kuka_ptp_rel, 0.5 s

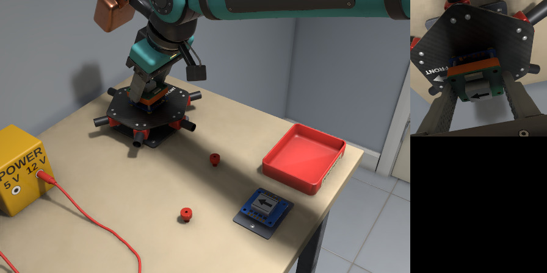R joints 7 12 95 4 46 -9, 862 -89 888, 44 0 -90, 1 100 0, 55. Camera 372 392 1329, 46 -61 -64, -81 -58 -2

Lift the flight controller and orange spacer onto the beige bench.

PTP_REL {A1 -4.31, A2 -5.50, A3 2.68, A4 -2.65, A5 2.62, A6 5.69}
GRIP(49.8)
